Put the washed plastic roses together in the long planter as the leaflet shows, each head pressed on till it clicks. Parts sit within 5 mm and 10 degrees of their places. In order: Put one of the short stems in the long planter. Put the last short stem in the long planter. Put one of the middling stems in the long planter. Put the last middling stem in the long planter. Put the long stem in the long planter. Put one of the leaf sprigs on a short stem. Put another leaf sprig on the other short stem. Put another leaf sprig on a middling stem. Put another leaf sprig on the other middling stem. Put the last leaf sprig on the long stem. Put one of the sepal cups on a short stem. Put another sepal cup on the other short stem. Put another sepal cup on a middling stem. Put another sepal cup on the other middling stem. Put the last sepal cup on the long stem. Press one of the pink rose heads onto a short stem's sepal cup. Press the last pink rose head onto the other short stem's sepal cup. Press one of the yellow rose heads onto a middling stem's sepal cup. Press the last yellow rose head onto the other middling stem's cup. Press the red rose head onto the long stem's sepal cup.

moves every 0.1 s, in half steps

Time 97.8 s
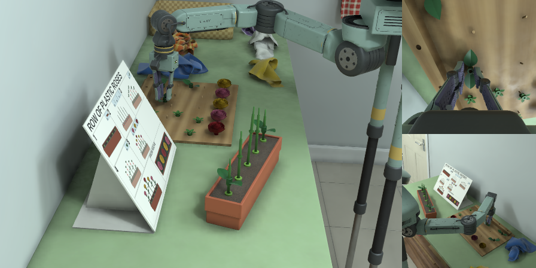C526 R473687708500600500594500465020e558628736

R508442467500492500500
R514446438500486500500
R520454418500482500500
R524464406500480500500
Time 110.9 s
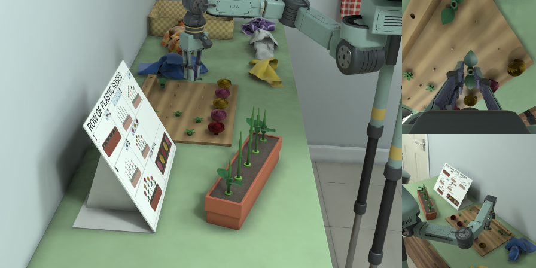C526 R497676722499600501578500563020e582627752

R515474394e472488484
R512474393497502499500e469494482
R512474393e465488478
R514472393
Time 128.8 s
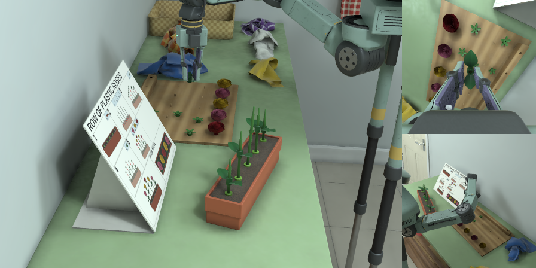C526 R496656671500600500404500474020e564604733

R534466399500490500500e464504465
R535466401499490498500e463504461
R535468401499490498500e466490453
R533468402500492500500e470478448
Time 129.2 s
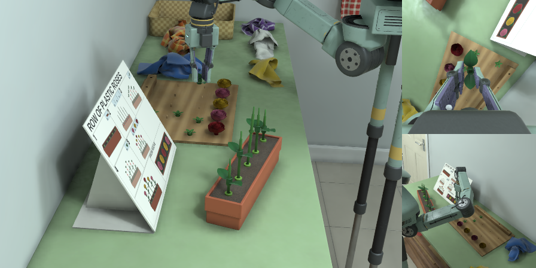C526 R504649650500600500406500467020e556603724

R534468399500492500500
R534468404498490501500
R534468404497490499500e474484437
R533466402499492498500e462504429
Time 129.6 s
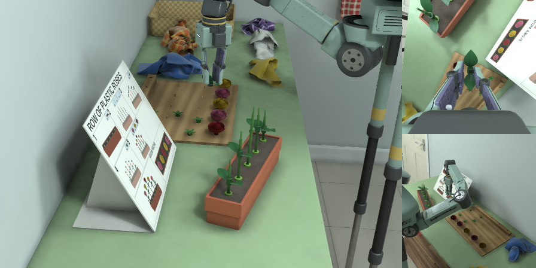C526 R510643631500600500408500461020e550598710

R533468402500492500500e463506425
R535468401500490500500e474492422
R534468404498490501500
R533468402498492501500
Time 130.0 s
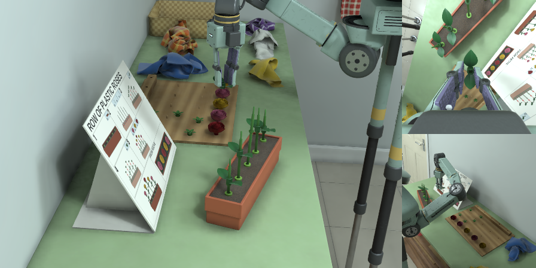C526 R518635607500600500411500454020e544596693

R533468402500492500500
R535468401500490500500
R536466403498490501500
R534468404498492501500
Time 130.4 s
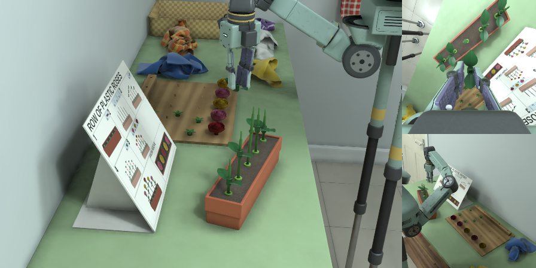C526 R526627585500600501415501448020e544592672

R532474405498492501500
R528502420498492501500
R520528442498494501500
R509538470
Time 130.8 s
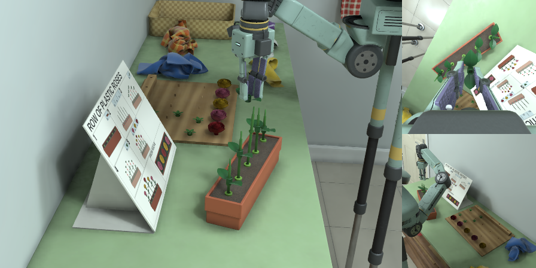C526 R531629570500600500417501444020e545592656

R503530490e488518498
R500516500
hold
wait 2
R500500500
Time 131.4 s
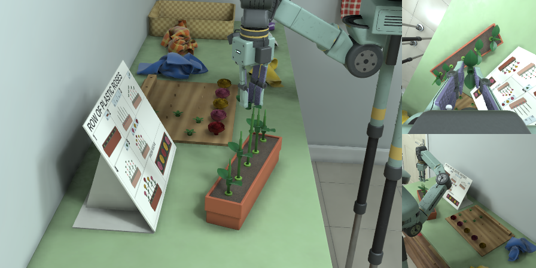C526 R531632570500600500417500444020e544594656

hold
hold
R505502513
R511502526
R515502533
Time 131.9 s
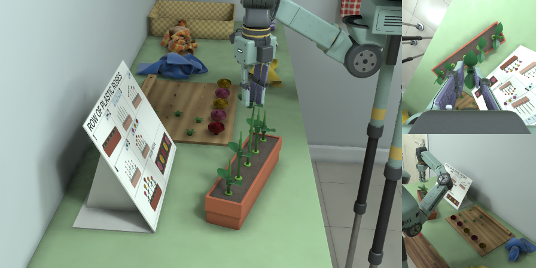C526 R533632573500600500417500444020e543594659

R515504533
R511504526
R508502519
R506508510
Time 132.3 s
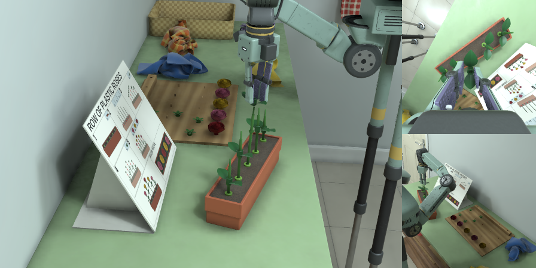C526 R535633578500600500417500444020e543593666

R502514504
R500520500
R499522498
R500520500
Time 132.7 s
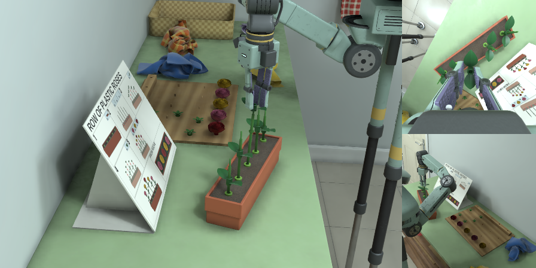C526 R535638578500600500417500444020e542595666

R500518500
R500516500
R500512500
hold
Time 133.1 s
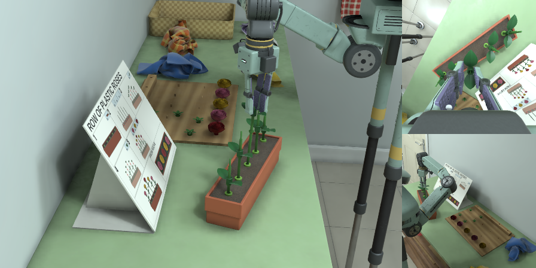C526 R535641578500600500417500444020e541596667

R498502501
hold
hold
R498514501
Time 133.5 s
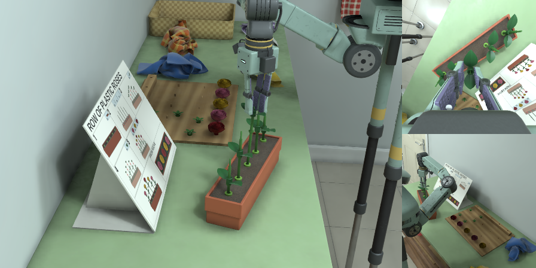C526 R535641578500600500417500444020e541596667

R496528502
R496536502
R497534503
R497528503
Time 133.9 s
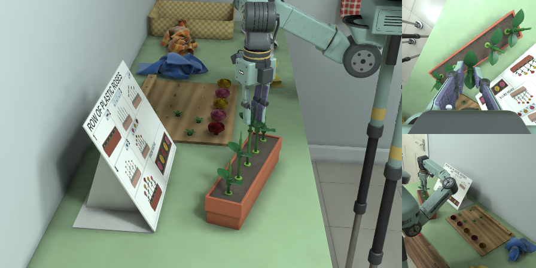C526 R534648579500600500417500444020e540599668

R496522502
R498514501
R500506500500500500512
hold
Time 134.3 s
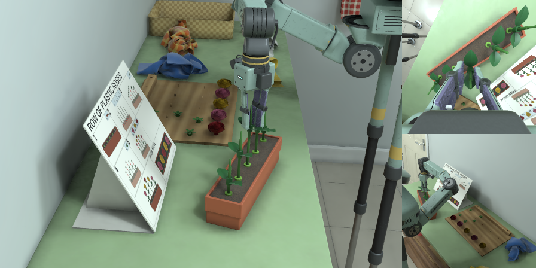C526 R534651579500600500417500444023e539600669

hold
hold
R500500500
hold
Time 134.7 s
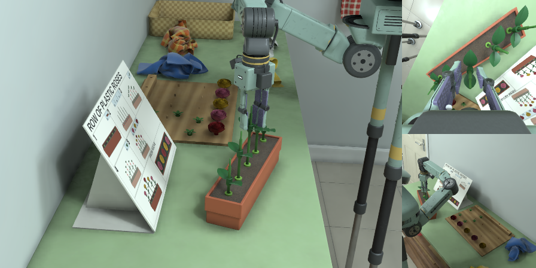C526 R534651579500600500417500444033e539600669

hold
hold
hold
hold
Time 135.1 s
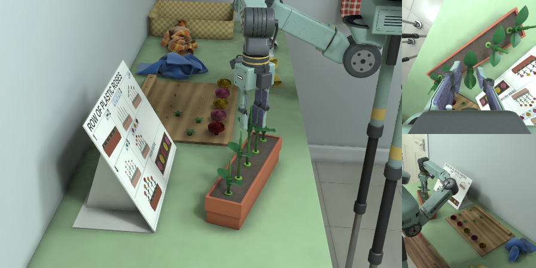C526 R534651579500600500417500444033e539600669

R500474500
R500448500
R500432500e511478491
R498432505500498500515e511480495
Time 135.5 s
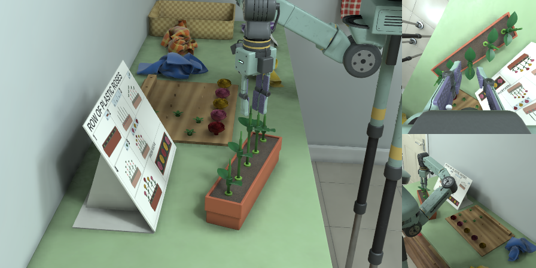C526 R534639579500600500417500444033e541596668

R490454528500494500500
R481484553501492502500
R475518575500488500500
R470538586500486500500
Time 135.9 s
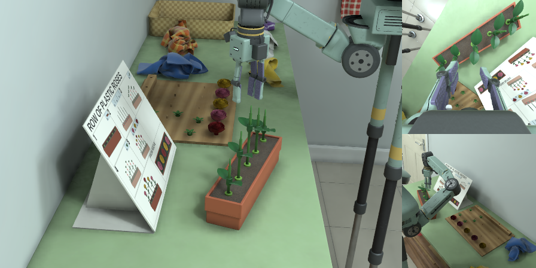C526 R530638592500600499422500438047e542596677

R467548589502484499500
R467546589502484499500e497538583
R469546588502484499500e501542582
R469546588502486499500
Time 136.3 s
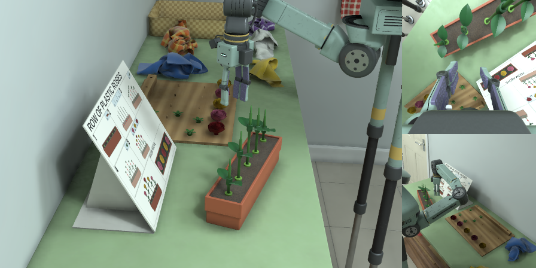C526 R523648611500600500430500429047e541603696

R470548590500486500500
R470548590500484500500
R468546586502484499500
R467546589502484499500
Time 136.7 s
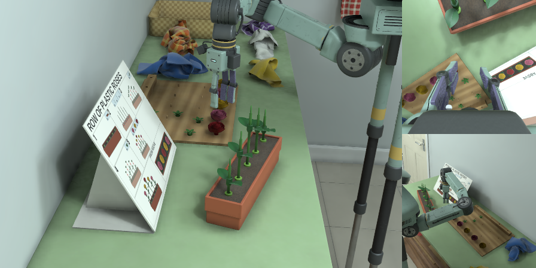C526 R517657628500600500437500422047e545611713

R468546591500486500500
R471546588500486500500e530540563
R469546588502484499500e530542557
R469546588502484499500e532538552
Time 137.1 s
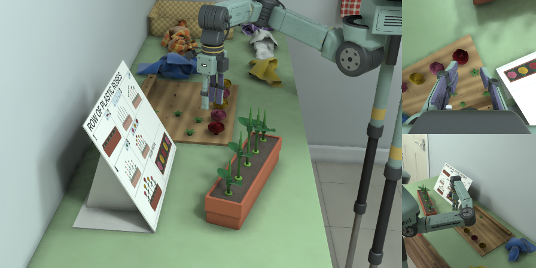C526 R509669651501600500448500414047e552620727

R469546588501486502500e536536550
R471544583501486502500
R475540575502488499500
R478532563502490499500
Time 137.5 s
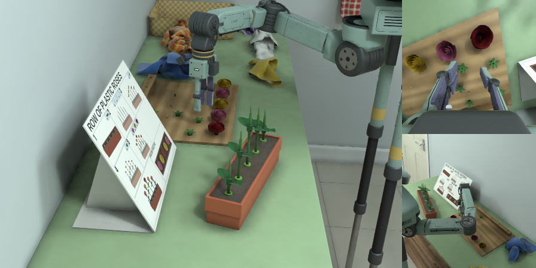C526 R504677666500600500456500410047e559628737

R484522545501492502500
R490514528
R496506510500498500500
R499502503
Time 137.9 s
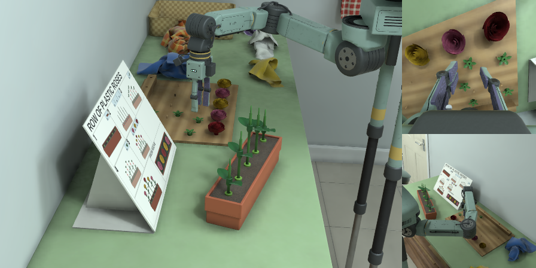C526 R502681673500600500460500408047e562630740

hold
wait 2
R500506500500504500500
R502512499500508500500
R502524499500510500500
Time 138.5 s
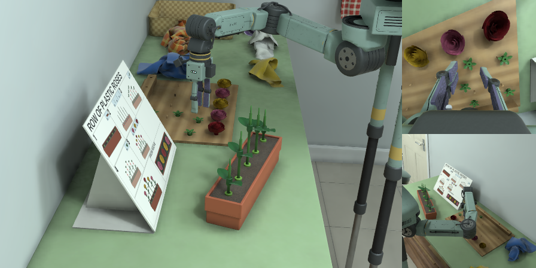C526 R502682673500600500458500409047e562630740

R502536499500508500500
R500538500500506500500
R500534500
R500524500
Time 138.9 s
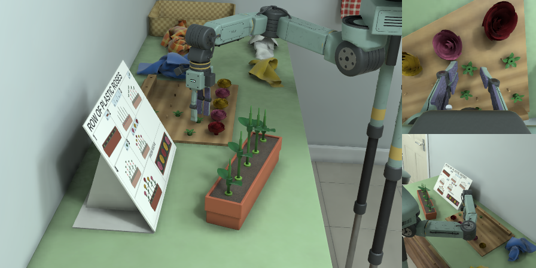C526 R502690673500600500453500412048e562634740

R502514499
R502506499
R500502500
hold
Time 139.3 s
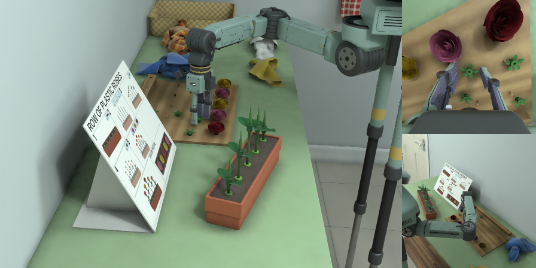C526 R502692673500600500453500412048e562635740

R500500500500500500460
R500500500500500500460
R500500500500500500460
R500500500500500500460
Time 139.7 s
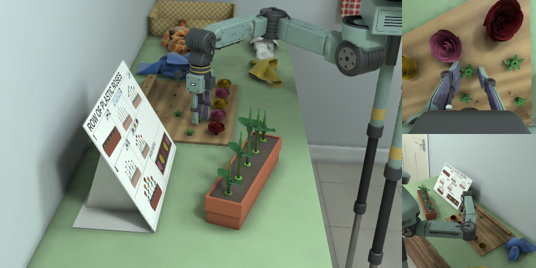C526 R502692673500600500453500412036e562635740

hold
hold
hold
hold
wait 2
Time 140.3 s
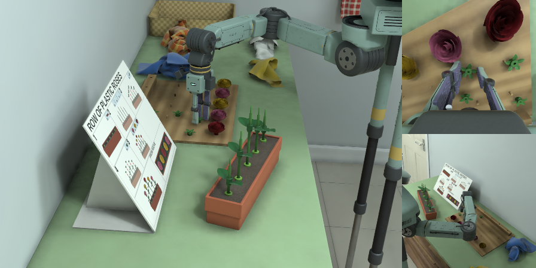C526 R502692673500600500453500412034e562635740

R502478499500498500500
R504454494
R519438477500492500500
R535438458500486500500
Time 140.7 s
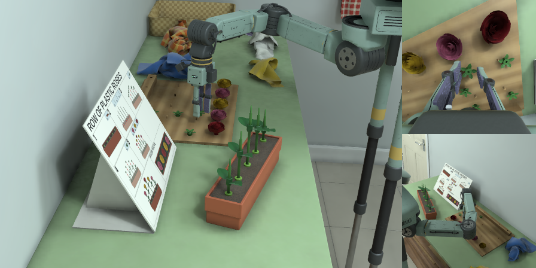C526 R504684671500600500456500410034e562630740

R547442442500480500500e484474481
R555450434502478499500e481478480
R560454430499476498500e475478471
R559454428499476498500
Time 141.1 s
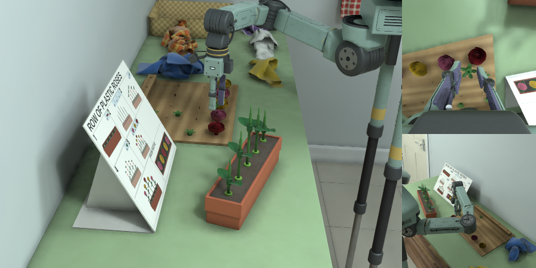C526 R515672657499600500471500404034e558625735

R557454429499476498500e479452465
R558454431499476498500e485438463
R558454431499476498500e483446459
R559454428499476498500e477460453
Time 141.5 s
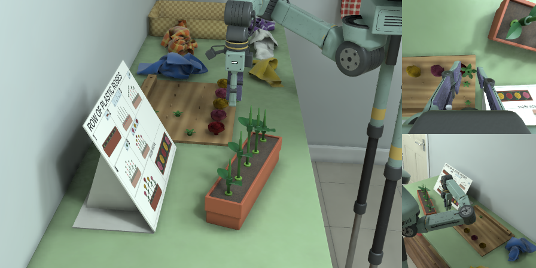C526 R528661642500600500489500401034e554613727

R557456429499478498500e472470449
R559454428500476500500e473470444
R558454431500476500500
R558456431499478498500e473476435
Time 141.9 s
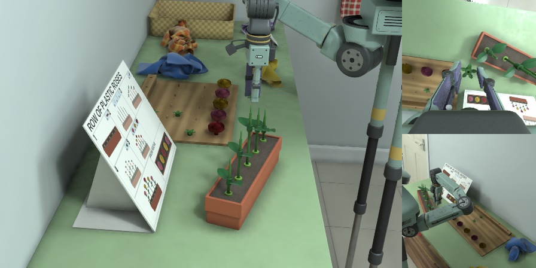C526 R541652626499600501507501400034e548606715

R559456428499476498500e468486427
R556464432499476498500e472486427
R544494445499482498500e481492443
R532522461498488501500e485506463
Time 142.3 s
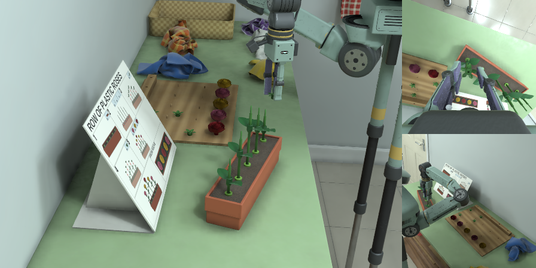C526 R553645612500600501523501403034e543602699

R518532480498492501500e491510482
R508526493e494510496
R502514499
hold
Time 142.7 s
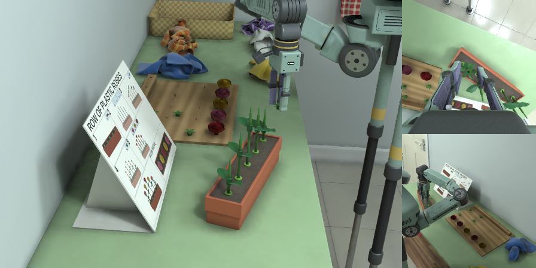C526 R555650609500600500526500404034e541604697

hold
hold
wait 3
R487502505
R477504512
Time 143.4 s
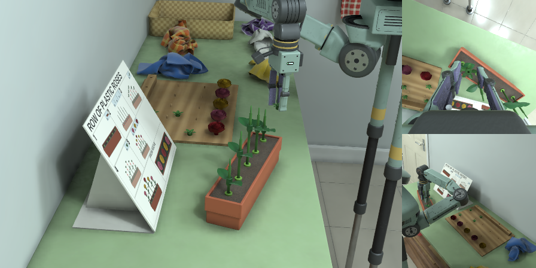C526 R554651610500600500526500404034e541605698

R470504517
R469504515
R475504512
R482504509
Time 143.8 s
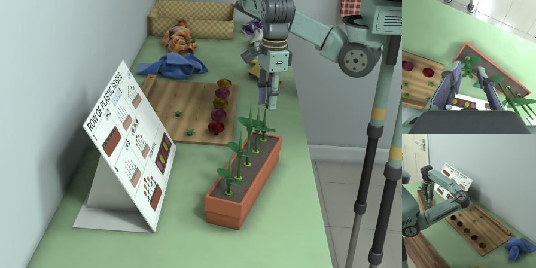C526 R548651613500600500526500404034e542607701

R492504506
R498504501
R500506500
R500508500
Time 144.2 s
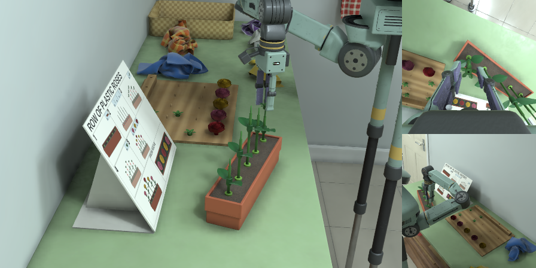C526 R547652613500600500526500404034e542607702

R500508500
R500506500
hold
hold
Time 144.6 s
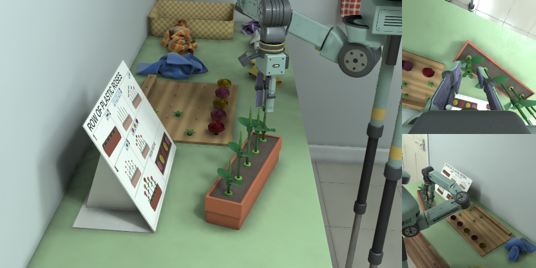C526 R547654613500600500526500404034e542608702

hold
R500510500
R500518500
R500518500
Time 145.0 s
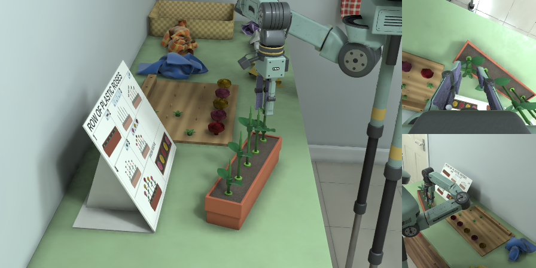C526 R547656613500600500526500404034e541609702

R500514500
R500508500
R500504500500500500510
R500502500
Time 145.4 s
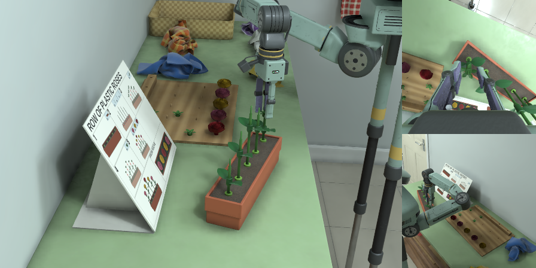C526 R547658613500600500526500404036e541610703

hold
hold
hold
hold
R500476500
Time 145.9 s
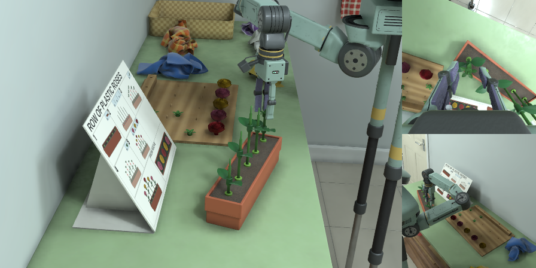C526 R547658613500600500526500404044e541610703

R496454502500498500504
R480456515500490500500
R461474527500478500500
R448504536500470500500
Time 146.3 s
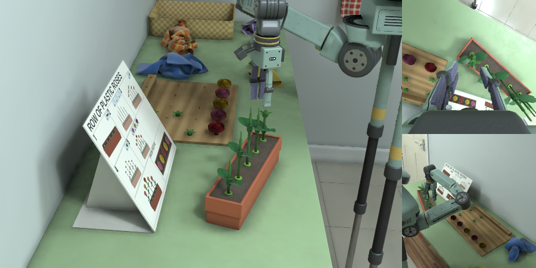C526 R543650616500600500534500406048e542608705

R441530541500466500500e510522541
R440542544500466500500e513520542
R440542544500466500500e511526537
R440542544500466500500e516510534
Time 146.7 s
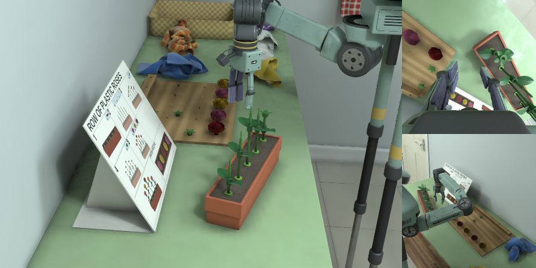C526 R530657626501600500557499418048e544614713

R438542545501464502500e515510533
R440538544501464502500
R441540541501466502500
R438544545501466502500
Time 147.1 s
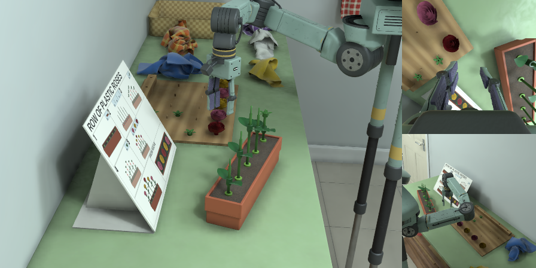C526 R516667636500600500577500436048e547619719

R440542544500464500500
R440542544500464500500
R443540541501466502500
R448534536501470502500
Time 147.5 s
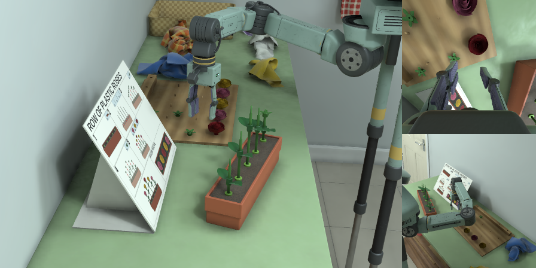C526 R503676645501600500591499459048e547626723

R458528530501476502500
R470520521499484503500
R482512514498488501500
R492506506
